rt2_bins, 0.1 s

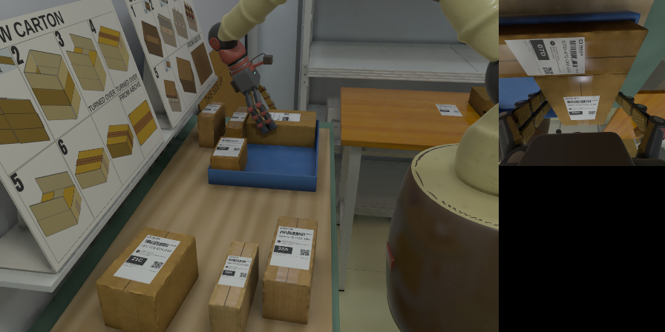R 467 -476 65, -51 3 -86, -5 -100 0, 130. Camera 409 708 542, 10 -88 -47, -99 -10 -1

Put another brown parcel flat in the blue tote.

0 128 128 132 128 127 129 5
